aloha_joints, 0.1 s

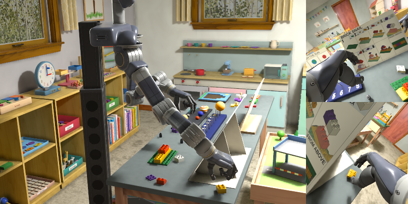R joints 48 49 37 44 13 -89 -75, 427 -587 804, 1 21 -98, 100 7 2, 38, tips 15 21 124, 24 74 125, 7 75 124, -10 40 65, -21 39 59. L joints 12 3 -68 116 -16 -63 37, 350 -119 913, 17 -35 -92, -87 37 -31, 46, tips 15 -16 124, 23 -77 125, 7 -78 125, -10 -40 66, -21 -39 59. Torso joints 590. Base. Camera 158 -1810 1444, 2 96 -27, 100 -3 -3
[0.211, 0.047, -1.195, 2.028, -0.282, -1.104, 0.649, 0.48, 0.015, -0.016, 0.124, 0.023, -0.077, 0.125, 0.007, -0.078, 0.125, -0.010, -0.040, 0.066, -0.021, -0.039, 0.059, 0.841, 0.853, 0.649, 0.768, 0.227, -1.555, -1.305, 0.40, 0.015, 0.021, 0.124, 0.024, 0.074, 0.125, 0.007, 0.075, 0.124, -0.010, 0.040, 0.065, -0.021, 0.039, 0.059, 0.590, 0.000, 0.000, 0.000]

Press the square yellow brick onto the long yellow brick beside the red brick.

[0.211, 0.047, -1.195, 2.029, -0.282, -1.104, 0.649, 0.48, 0.015, -0.017, 0.124, 0.023, -0.078, 0.125, 0.007, -0.078, 0.125, -0.010, -0.040, 0.066, -0.021, -0.039, 0.059, 0.856, 0.849, 0.649, 0.695, 0.229, -1.486, -1.327, 0.44, 0.015, 0.018, 0.125, 0.024, 0.075, 0.126, 0.007, 0.076, 0.125, -0.010, 0.040, 0.067, -0.021, 0.039, 0.059, 0.590, 0.000, 0.000, 0.000]
